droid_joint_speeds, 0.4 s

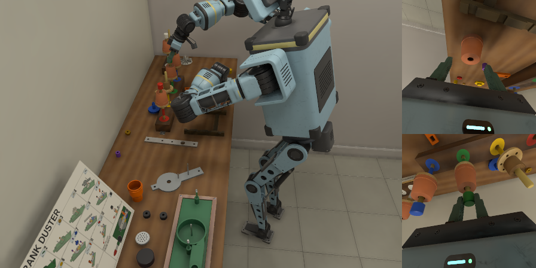R joints 125 0 -108 66 95 -60 44, 611 72 1064, 40 19 -90, -41 91 1, 24. L joints 81 32 -87 129 51 -71 30, 347 7 904, 19 -42 -88, 91 41 0, 74. Torso joints 467. Base. Camera -331 1301 1877, 40 -64 -65, -86 -51 -2

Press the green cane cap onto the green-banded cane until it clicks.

[0.07, 0.03, 0.04, 0.05, 0.02, -0.06, 0.01, 1.00, -0.11, 0.00, -0.12, -0.10, -0.19, 0.15, -0.02, 0.32, 0.000, 0.000, 0.000, 0.000]
